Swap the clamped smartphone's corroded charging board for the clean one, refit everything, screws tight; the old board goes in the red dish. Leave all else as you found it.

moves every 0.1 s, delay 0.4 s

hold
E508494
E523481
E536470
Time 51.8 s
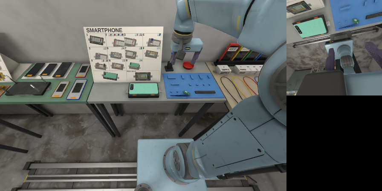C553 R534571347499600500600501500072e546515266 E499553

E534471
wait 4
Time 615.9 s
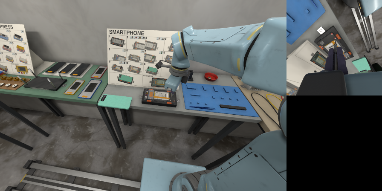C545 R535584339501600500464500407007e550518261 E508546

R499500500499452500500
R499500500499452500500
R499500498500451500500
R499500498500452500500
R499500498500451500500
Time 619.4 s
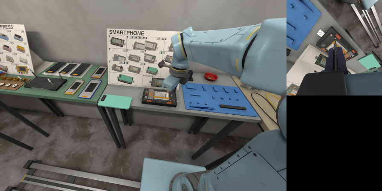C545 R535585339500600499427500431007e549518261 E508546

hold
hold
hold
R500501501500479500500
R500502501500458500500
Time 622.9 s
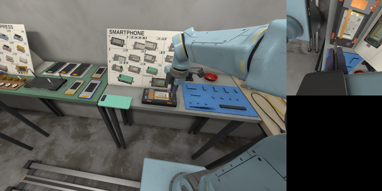C545 R535585337499600500472500596007e550518259 E508546

R499505501500548500500
R499505501500549500500
R499505501500550500500
R499505502500550500500
R499505503499549499500
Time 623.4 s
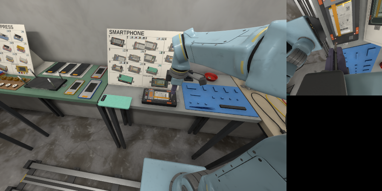C545 R534585338499600501537500593007e550518259 E508546

R499505503499549499500
R500505502500550500500
R500505502501550500500
R501505502500549500500
R501505502500549500500
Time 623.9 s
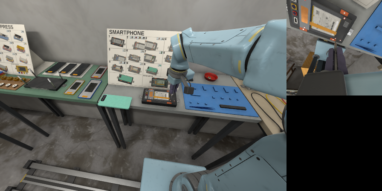C545 R533585338500600500594500535007e550518260 E508546

R501505502500550500500
R502505502500550500500
R502505501500550500500
R502505501500549500500
R501505501500550499500
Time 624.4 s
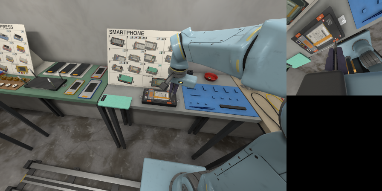C545 R534585339500600501579500438007e549518261 E508546

R502505500500549500500
R502505500500549500500
R502505500500549500500
R502505499500550500500
R502505499500550500500
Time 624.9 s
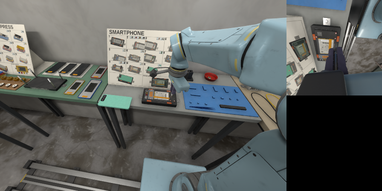C545 R534585339501600500498500400007e549518261 E508546

R502505499500550500500
R501504499500544499500
R500500499500527499500
R501496499500509500500
R501495499
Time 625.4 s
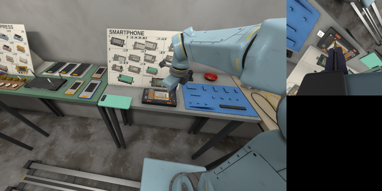C545 R535585339500600499419500442007e549518261 E508546

hold
hold
R500500501500496500500
R499501501500479500500
R499503501500460500500
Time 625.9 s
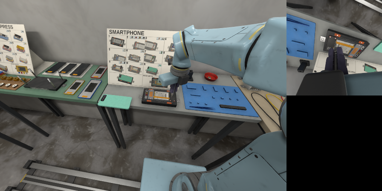C545 R535583339500600499407500463007e549518260 E508546

R499502501500452500500
R499501502499451500500
R498500501499450499500
R498500500500451500500
R498500499500450500500
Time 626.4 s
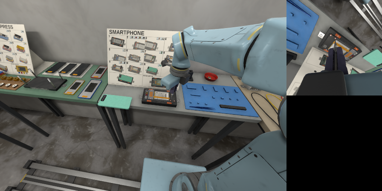C545 R535584339500600500430500429007e549518260 E508546

R499500500499450500500
R499500500499451500500
R499500500500450500500
R498500499500450500500
R499500499500451500500
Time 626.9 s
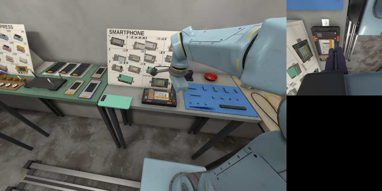C545 R534584339501600500526500403007e549518261 E508546

R499500498500452500500
R499500498500452500500
R499500498500452499500
R501500499499452500500
R501500499499452500500
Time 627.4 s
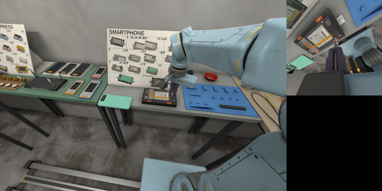C545 R534584339500600501593500464007e549518260 E508546

R501500499500453500500
R500501499500462500500
R500503500500484500500
R500504500500505500500
R500504500500515500500
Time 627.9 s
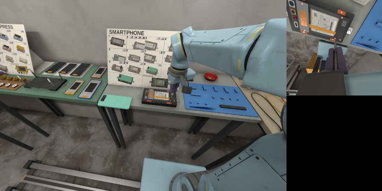C545 R534584338500600500590500543007e549518260 E508546

R500505500500523500500
R499505501500535500500
R499505501500545500500
R499505502499549500500
R500505502500549501500
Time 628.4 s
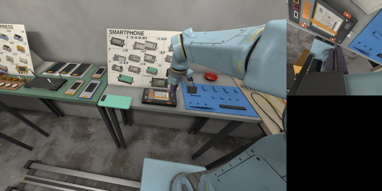C545 R534585338500600501586500551007e549518259 E508546

R500505502500550501500
R501505502500550501500
R501505502500550501500
R500505501501550500500
R501505501500550500500
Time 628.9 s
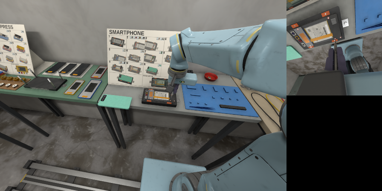C545 R534585339501600501592500460007e549518260 E508546

R501505501500549501500
R502505501500550501500
R501505500501550500500
R501505500501549500500
R501505500501549500500
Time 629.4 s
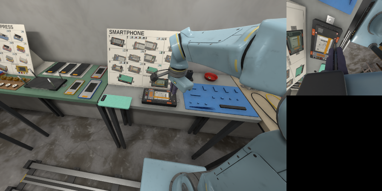C545 R534585339501600500531500405007e549518261 E508546

R502505500500550501500
R502505500500550501500
R501505499501550500500
R501505499501548499500
R501501500500531500500
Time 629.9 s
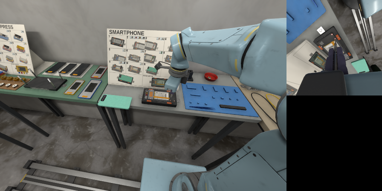C545 R535585339501600500443501418007e549518261 E508546

R501496500500511500500
R500495499
hold
hold
hold
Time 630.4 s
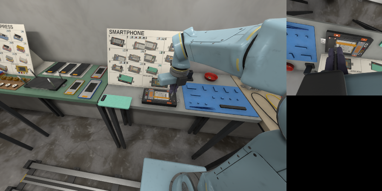C545 R535585339500600499403500478007e549518261 E508546

R500501501500479500500
R499502502499458500500
R499502502499452500500
R499501501500451500500
R499500501500451500500
R499500501499450500500
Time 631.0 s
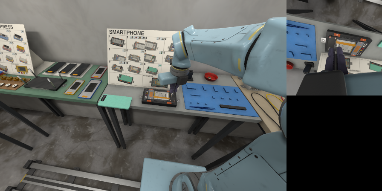C545 R535584339500600500406500466007e549518260 E508546

R499501501499451500500
R499500500499451500500
R498500500499451500500
R498500499500450500500
R499500499500450500500
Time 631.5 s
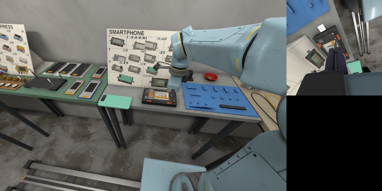C545 R535584339501600500481500402007e549518261 E508546

R499500499500450500500
R499500500499452500500
R499500499499452500500
R499500498500451500500
R500500498500452500500
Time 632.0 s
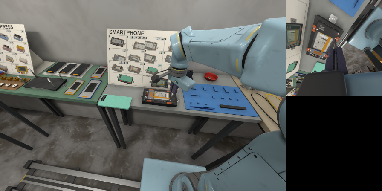C545 R534584339501600501569500427007e549518260 E508546

R500500498500453500500
R500500499500453500500
R500500498500452500500
R501500499499452500500
R501500499500452500500
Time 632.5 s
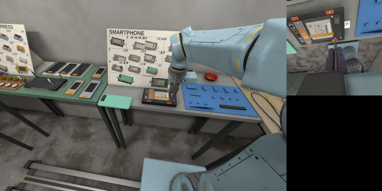C545 R533584339500600501600500502007e549518260 E508546

R501500499500453500500
R502500499500454500500
R502500500499453500500
R501500500499452500500
R502500500500460501500
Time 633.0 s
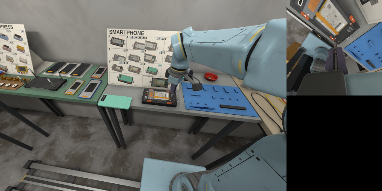C545 R534584338500600501553500585007e549518259 E508546

R501502500500483501500
R500504500500503500500
R499505500500513500500
R500505500500521500500
R499505500500534500500
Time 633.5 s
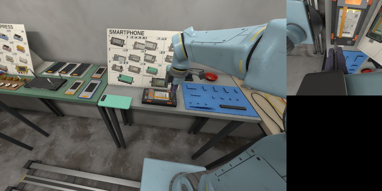C545 R535584338499600500479500598007e550518259 E508546

R499505500500545500500
R498505501500549500500
R498505501499549500500
R499505502499550500500
R499505502500549500500
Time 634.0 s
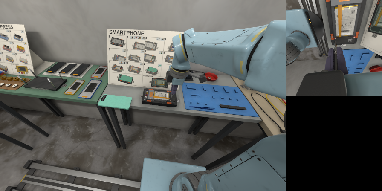C545 R534585338499600501510499600007e550518259 E508546

R499505502500550500500
R499505502500549500500
R499505502500550500500
R500505502500550500500
R500505502500549500500
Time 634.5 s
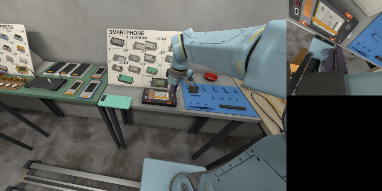C545 R534585338499600501586500552007e549518259 E508546

R501505502500549500500
R501505502500550500500
R502505502500550501500
R501505502500549500500
R502505501501549500500
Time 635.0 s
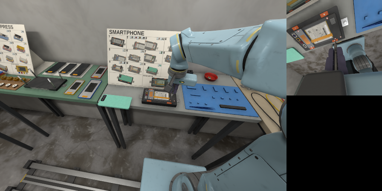C545 R533585339501600501593500463007e549518260 E508546

R502505500501549500500
R502505501500549500500
R502505500500550500500
R502505499501550500500
R502505499501550500500
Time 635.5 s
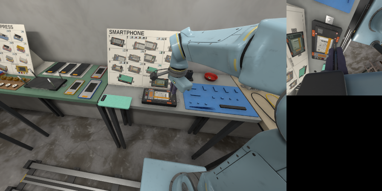C545 R534585339501600501517500402007e549518261 E508546

R501505499500549500500
R501505499500549500500
R501504499500543500500
R501499499499525500500
R500496500499509500500
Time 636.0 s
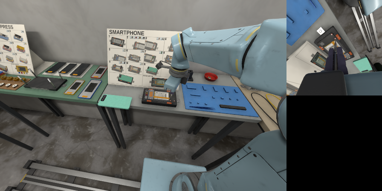C545 R535585339501600500431500427007e549518261 E508546

R500496500500502500500
R500498500
hold
hold
R500501501500478500500
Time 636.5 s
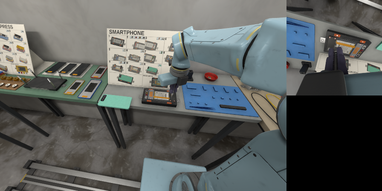C545 R535584339500600499405500469007e549518261 E508546

R500502501500457500500
R499502501500451500500
R499501501500452500500
R499501501499451500500
R499500501499451500500
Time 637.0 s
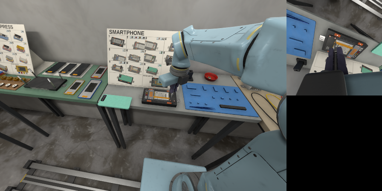C545 R535584339501600499420500440007e549518261 E508546

R498500501499451500500
R498500500500452500500
R498500500500452500500
R499500499500451500500
R499500500499452500500
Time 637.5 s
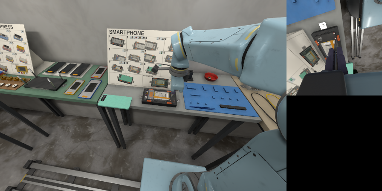C545 R535584339501600500491500400007e549518261 E508546

R499500499499452500500
R499500498500451500500
R499500498500451500500
R499500499500452500500
R500500499500452500500
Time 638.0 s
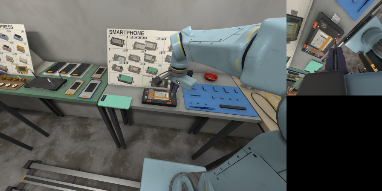C545 R534584339501600500573500432007e549518261 E508546

R500500498500451500500
R501500498500451500500
R501500498500452500500
R501500498500452500500
R501500500499452500500
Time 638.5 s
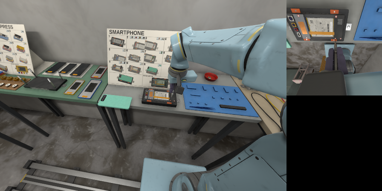C545 R533584338500600501598500519007e549518260 E508546

R501500500499452500500
R501500500500451500500
R502500499500451500500
R502500499500452500500
R501500500500452500500
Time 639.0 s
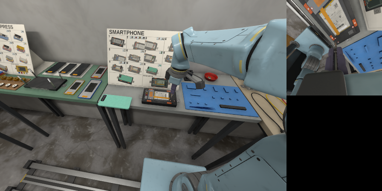C545 R534584338499600500536500593007e549518259 E508546

R501501500500469500500
R500503501499494500500
R500504500500510501500
R500504500500517500500
R499505500500528500500
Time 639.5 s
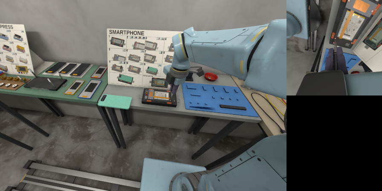C545 R535585338500600500456500590007e550518259 E508546

R499505500500540500500
R499505500500547500500
R499505501500549500500
R498505501500549499500
R498505501500550499500
